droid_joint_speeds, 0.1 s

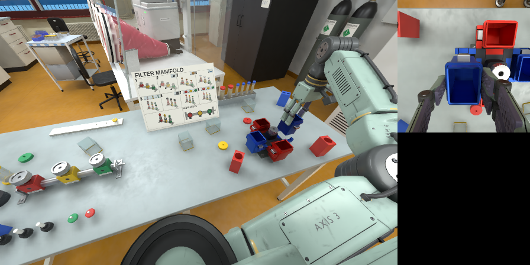R joints 92 103 -80 66 99 -105 -24, 547 -525 176, 0 0 -100, 0 100 0, 52. Torso joints 618. Base. Head -17 46. Camera 233 -24 549, 67 -20 -72, -29 -96 0

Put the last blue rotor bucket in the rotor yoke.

[0.03, -0.08, -0.01, 0.09, -0.05, 0.05, 0.04, 0.65, 0.000, 0.000, 0.000, 0.00, 0.00, 0.00]
